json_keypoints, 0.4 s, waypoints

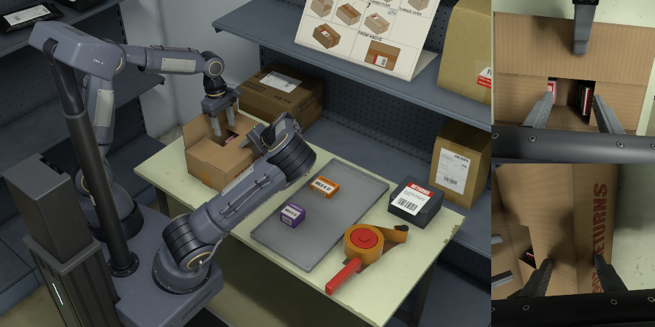R 486 -29 94, -3 66 -75, 4 -75 -66, 60. L 488 75 150, 0 -16 -99, -100 -1 0, 56. Base. Camera -490 -941 1218, 54 52 -66, 66 -75 -5
{"right": {"points": [490.0, -107.3, 184.3, 484.2, 1.4, 120.0, 487.7, -58.7, 67.6]}, "left": {"points": [487.4, 94.1, 268.2, 449.9, 74.9, 149.7, 525.7, 75.7, 149.7]}, "base": [0.0, 0.0, 0.000]}

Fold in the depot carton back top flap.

{"right": {"points": [488.8, -105.7, 181.1, 482.5, 2.8, 116.4, 486.2, -57.4, 64.2]}, "left": {"points": [487.9, 94.4, 268.0, 450.2, 75.1, 149.5, 526.0, 76.0, 149.5]}, "base": [-0.1, 0.1, 0.000]}
